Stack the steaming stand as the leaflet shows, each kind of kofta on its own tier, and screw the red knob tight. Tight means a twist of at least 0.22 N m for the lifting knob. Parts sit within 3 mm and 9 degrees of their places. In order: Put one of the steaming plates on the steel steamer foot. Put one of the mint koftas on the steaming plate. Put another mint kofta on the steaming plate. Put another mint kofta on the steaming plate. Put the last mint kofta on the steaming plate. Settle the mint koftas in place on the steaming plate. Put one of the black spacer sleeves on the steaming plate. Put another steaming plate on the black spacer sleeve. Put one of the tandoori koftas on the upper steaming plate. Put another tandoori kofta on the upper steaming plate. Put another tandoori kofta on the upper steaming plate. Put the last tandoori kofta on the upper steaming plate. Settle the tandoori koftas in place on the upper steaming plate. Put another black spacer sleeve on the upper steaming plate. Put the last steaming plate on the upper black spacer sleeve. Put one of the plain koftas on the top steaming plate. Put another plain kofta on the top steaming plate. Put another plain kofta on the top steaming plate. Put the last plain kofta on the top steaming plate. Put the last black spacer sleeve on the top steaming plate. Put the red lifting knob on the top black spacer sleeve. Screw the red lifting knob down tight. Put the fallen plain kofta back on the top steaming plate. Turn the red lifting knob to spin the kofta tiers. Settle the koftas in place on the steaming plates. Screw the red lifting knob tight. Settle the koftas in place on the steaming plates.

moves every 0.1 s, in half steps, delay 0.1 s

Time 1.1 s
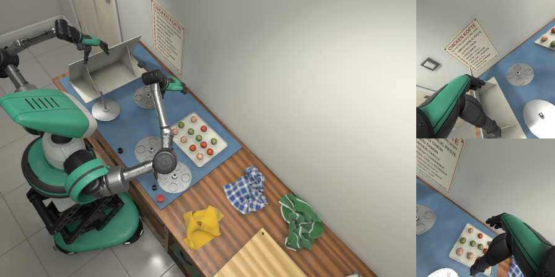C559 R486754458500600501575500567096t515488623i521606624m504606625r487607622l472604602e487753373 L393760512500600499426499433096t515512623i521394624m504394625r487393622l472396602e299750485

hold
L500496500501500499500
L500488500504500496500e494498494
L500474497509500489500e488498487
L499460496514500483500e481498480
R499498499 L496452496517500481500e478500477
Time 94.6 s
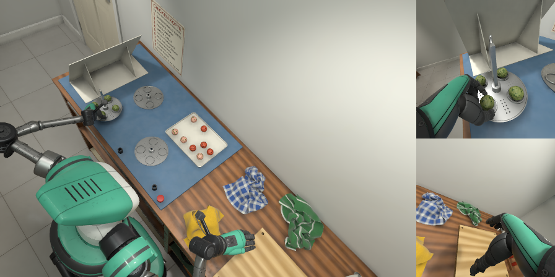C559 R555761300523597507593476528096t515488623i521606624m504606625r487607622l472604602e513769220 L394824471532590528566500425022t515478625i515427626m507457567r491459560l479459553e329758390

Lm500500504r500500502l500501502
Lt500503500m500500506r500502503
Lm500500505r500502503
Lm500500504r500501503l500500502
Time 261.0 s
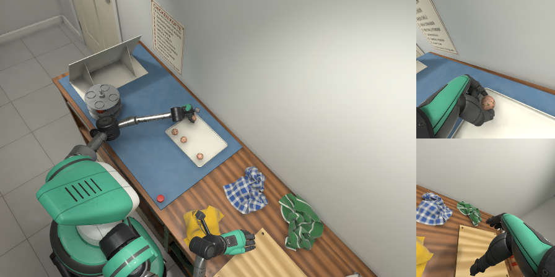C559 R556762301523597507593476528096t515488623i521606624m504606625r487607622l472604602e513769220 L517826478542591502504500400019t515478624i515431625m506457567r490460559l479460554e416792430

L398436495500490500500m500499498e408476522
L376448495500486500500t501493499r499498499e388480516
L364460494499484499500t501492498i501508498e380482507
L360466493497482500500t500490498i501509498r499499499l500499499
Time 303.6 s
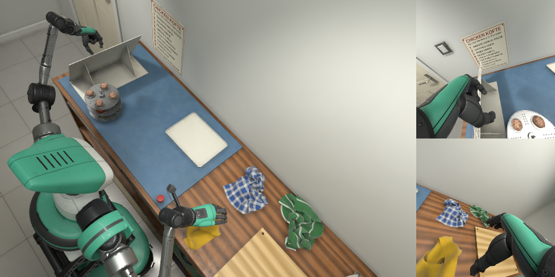C559 R529762324523597507593476527096t515488623i521606624m504606625r487607622l472604602e487769242 L391752518522596485445499416028t515483625i515423625m507456574r490460566l479461560e344766452

B493560500
B493559499
B494557500
B494554500
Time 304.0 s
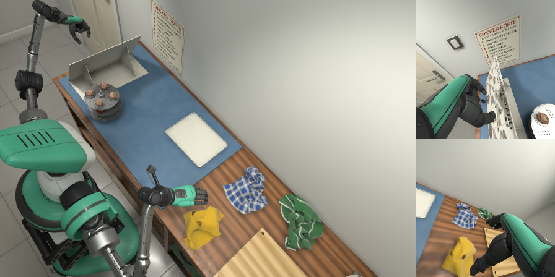C559 R510761341523597507593476527096t515488623i521606624m504606625r487607622l472604602e470769259 L373752535522596485445499416028t515483625i515423625m507456574r490460566l479461560e326766468

B494549500
B495544500
B496538500
B497531500
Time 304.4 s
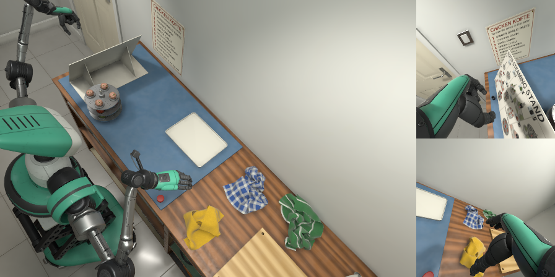C559 R496761354523597507593476527096t515488623i521606624m504606625r487607622l472604602e454769272 L358752548522596485445499416028t515483625i515423625m507456574r490460566l479461560e311766482

B497523499
B498515500
hold
hold
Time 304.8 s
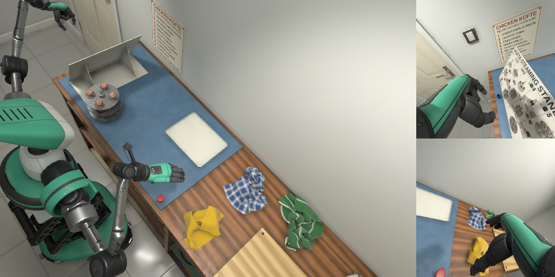C559 R489761360523597507593476527096t515488623i521606624m504606625r487607622l472604602e447769279 L352752554522596485445499416028t515483625i515423625m507456574r490460566l479461560e303766489

hold
hold
hold
hold
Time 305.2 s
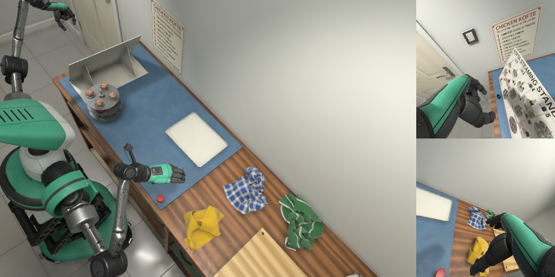C559 R490762359523597507593476527096t515488623i521606624m504606625r487607622l472604602e447769279 L353752553522596485445499416028t515483625i515423625m507456574r490460566l479461560e303766489

hold
hold
L507518504500498500500
L512542513499496499500
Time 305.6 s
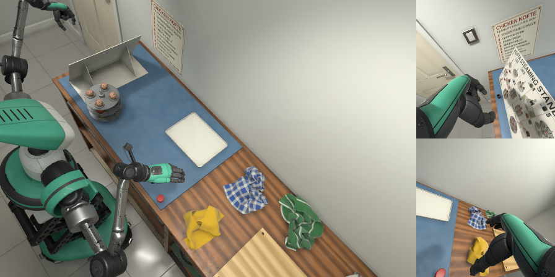C559 R490761359523597507593476527096t515488623i521606624m504606625r487607622l472604602e447769279 L353752553522596485445499416028t515483625i515423625m507456574r490460566l479461560e303766489

L524576525499492496500
L532598533496490493500
L539616540495488491500
L541622546496486490500
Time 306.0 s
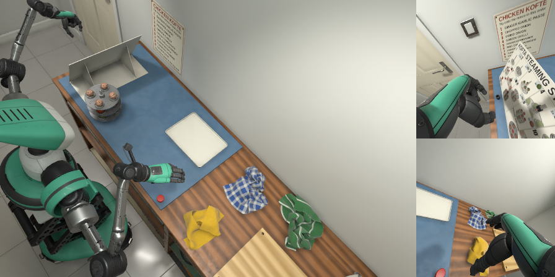C559 R490761359523597507593476527096t515488623i521606624m504606625r487607622l472604602e447769279 L358768558525596485450499413028t515483625i515423625m507456574r490460566l479461560e298771487

L543626548496486490500
L543626548496484490500
L544626549496484490500
L543624550497484489500
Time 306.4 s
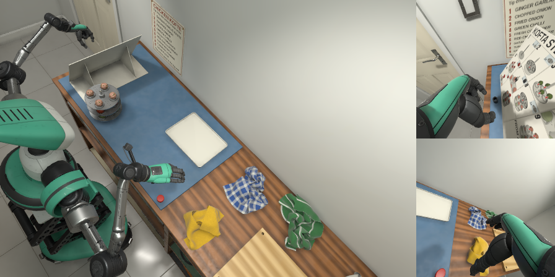C559 R490761359523597507593476527096t515488623i521606624m504606625r487607622l472604602e447769279 L366794567533593484459499409028t515483625i515423625m507456574r490460566l479461560e296775486

L540618548499486490500e528528512
L536606540499488493500
L529580530500490494500
L519554520
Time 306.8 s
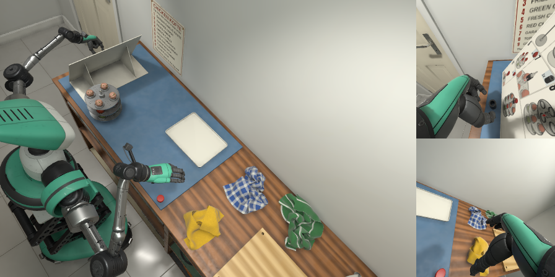C559 R490761359523597507593476527096t515488623i521606624m504606625r487607622l472604602e447769279 L374816576539591486466499406028t515483625i515423625m507456574r490460566l479461560e302781488

L508526511501496499500
hold
hold
hold
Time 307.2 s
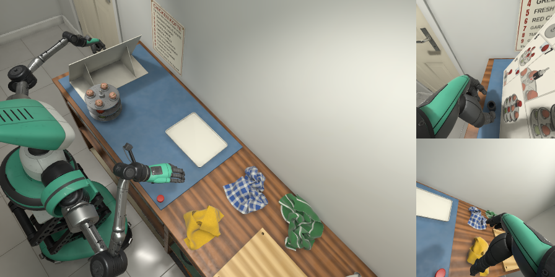C559 R490761359523597507593476527096t515488623i521606624m504606625r487607622l472604602e447769279 L376821578540591487469500405028t515483625i515423625m507456574r490460566l479461560e305784489

hold
L507500502500508500500
L511504503500514500500
L511520503500514500500
L506536503500508500500t500497500i500502500
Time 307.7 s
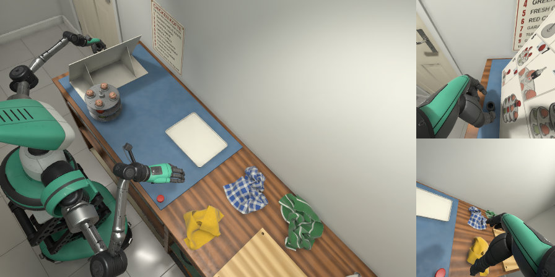C559 R490761359523597507593476527096t515488623i521606624m504606625r487607622l472604602e447769279 L377822578540591485464500407028t515483625i515423625m507456574r490460566l479461560e307785490

L504544502500504500500t500495500i500504500
L501540501t500495500i500504500
L500526500t500495500i500504501
L500512500t500496500i500504501
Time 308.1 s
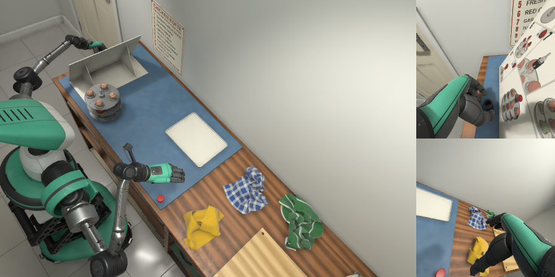C559 R490761359523597507593476527096t515488623i521606624m504606625r487607622l472604602e447769279 L378829579539591483460500408023t515479625i515427625m507456574r490460566l479461560e310788490

L501502499t500496500i500505500
Lt500495500i500507500
Lt500495500i500507500
Lt500495500i500506500
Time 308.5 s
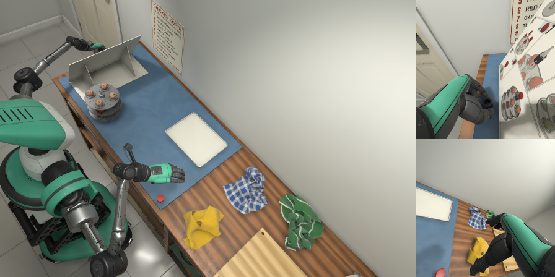C559 R490761359523597507593476527096t515488623i521606624m504606625r487607622l472604602e447769279 L378831578539591483460500408015t515474625i515432626m507456574r490460566l479461560e310788490

Lt500495500i501507500
Lt500496499i501506499
Lt501492498i502510497m500500498r500500497l500499498
Lt501489497i502512496m500500497l501500497
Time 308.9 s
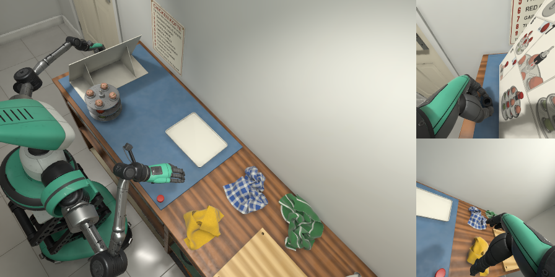C559 R490761359523597507593476527096t515488623i521606624m504606625r487607622l472604602e447769279 L378831578539591483460500408011t515472625i515436627m507456574r490460566l479461560e310788490

Lt501488496
L499488499t501485496i502513496m500500497r500500497l501499497
L497468497m500500497l501500498
L492438491m500500497r500500497l500500498
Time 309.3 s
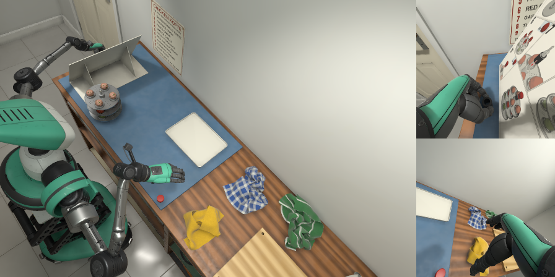C559 R490761359523597507593476527096t515488623i521606624m504606625r487607622l472604602e447769279 L378831578539591483460500408010t515471624i516438626m507456571r491460563l479461556e309788490

L482412478500502500500m500500497r500500497l500500498
L471394464500504500500t501491498i500509498m500500497l500500498
L460384452t502489497i501510497m500500497r499499497l500499498
L455382444499504501500t501488497i501512496m500500497l500499498
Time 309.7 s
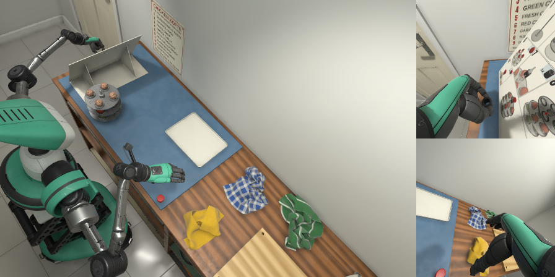C559 R490761359523597507593476527096t515488623i521606624m504606625r487607622l472604602e447769279 L375815575539591483460500409009t515471624i516437626m507456567r491460559l479460554e303783488

L452382441499506501500t501486497i502514496m500500497
L456382442t501485496i502515495m500499498r500499499l500499499
L457380447499504499500t502483495i503516495l500499499
L457378447499502499500r500499499
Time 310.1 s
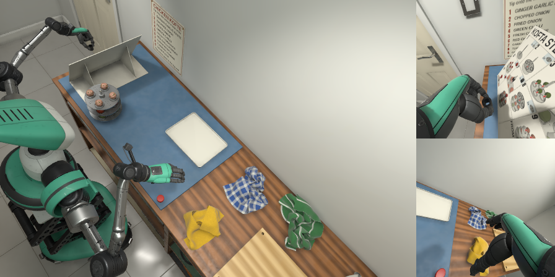C559 R490761359523597507593476527096t515488623i521606624m504606625r487607622l472604602e447769279 L366792564538591483458500409009t515470625i515438626m507456563r490459557l479459552e292774484

L457378447r500499499
L457384447499498501500
L460394450499496501500
L467412460e510492507
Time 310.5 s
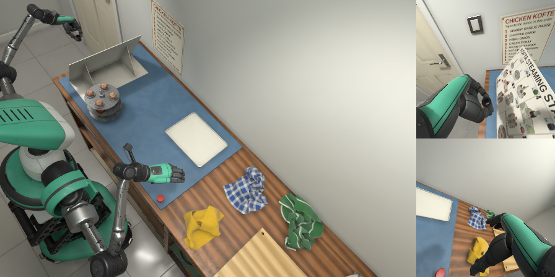C559 R490761359523597507593476527096t515488623i521606624m504606625r487607622l472604602e447769279 L358767553538591482458500409009t516470624i516438626m507455563r490458556l478458551e289771482

L477436473499498499500
L486462486
Lt501487497i501514496r499499500
L500496497t501492498i500510497
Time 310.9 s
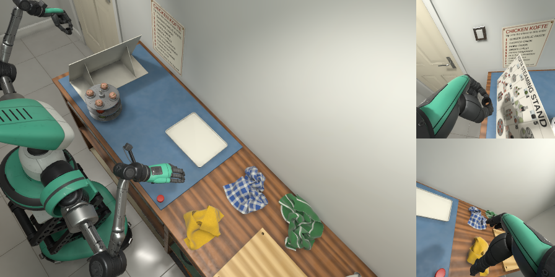C559 R490762359523597507593476527096t515488623i521606624m504606625r487607622l472604602e446769279 L353754547539590483460500408008t516470624i516438626m507455563r490458556l478458551e290769482

Lt501493499i500508498
Lt501492498i501508498m499501501r500500501l500500501
hold
Lm500500502
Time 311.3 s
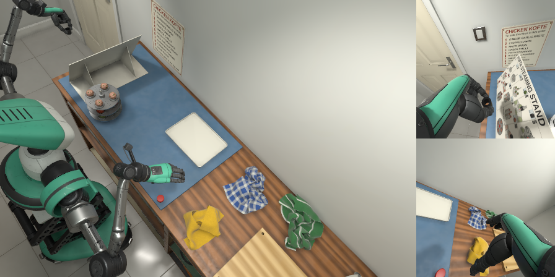C559 R490762359523597507593476527096t515488623i521606624m504606625r487607622l472604602e446769279 L353753547539590483460500408010t516471625i515437626m507455563r489457556l478458551e291769483

B500498500
B500490500
B499479500
B499468500
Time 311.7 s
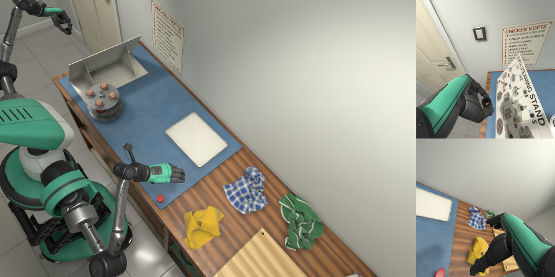C559 R490761359523597506593476527096t515488623i521606624m504606625r487607622l472604602e447769278 L353754547539590482460500409009t516470625i515437626m507455565r490457557l478458552e292769482

B498458500
B498450500
L503498497 B498444500
B498441500
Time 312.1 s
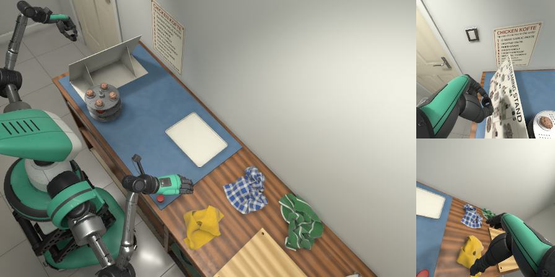C559 R501761346523597507593476527096t515488623i521606624m504606625r487607622l472604602e457769266 L363753534539590483460500409009t516470625i515437626m507455565r490457557l478458552e302769469

B498439500
B498440500
B498443500
B498448501
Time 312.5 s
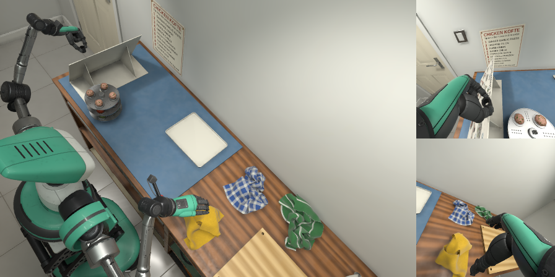C559 R516761327523597507593476527096t515488623i521606624m504606625r487607622l472604602e472769247 L379753515539590483460500409009t516470625i515437626m507455565r490457557l478458552e317769451

B498456501
B499466500
B499477499
B500488500
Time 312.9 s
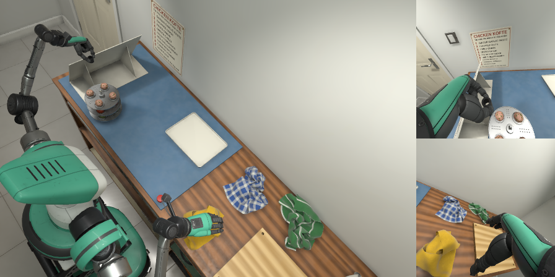C559 R528762313523597507593476527096t515488623i521606624m504606625r487607622l472604602e484769233 L390753500539591483460500408009t516470625i515437626m507455565r490457557l478458552e328769437

hold
hold
hold
hold
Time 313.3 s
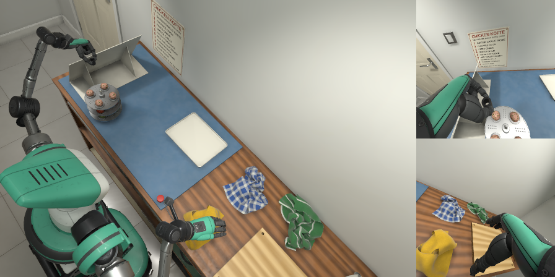C559 R529761311523597507593476528096t515488623i521606624m504606625r487607622l472604602e486769231 L392753499539590483460500408009t516470625i515437626m507455565r490457557l478458552e330769435

hold
L503516492
L503538486500502500500
L499564473501504501500i501510497r500500501l501501501
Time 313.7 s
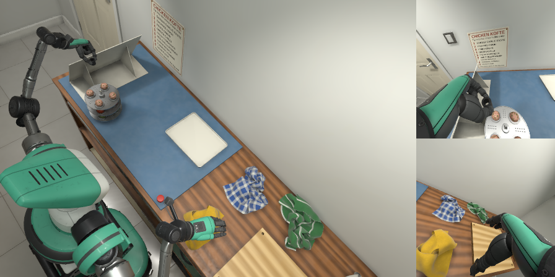C559 R530762311523597507593476527096t515488623i521606624m504606625r487607622l472604602e486769231 L392754498539590483460500408009t516470625i515437626m507455565r490457557l478458552e329769434

L497582462500506500500t500490497i502511497r501500500l501500500
L491592456500502500500t500489497i502512496m500500499r500500499
L488590459499498499500t501487496i502513496m500500498
L488570467499496499500t501486496i502515495l500500499
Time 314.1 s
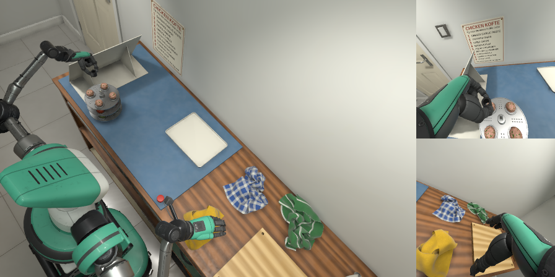C559 R529761311523597507593476527096t515488623i521606624m504606625r487607622l472604602e486769231 L391769492538591482457500410009t515470624i515438626m507455565r490457557l478458552e313762419

L492548477499496499500t502484495i503516495r500499499
L496524490
L499508496t501489497i501511497
Lt501493499i500508498
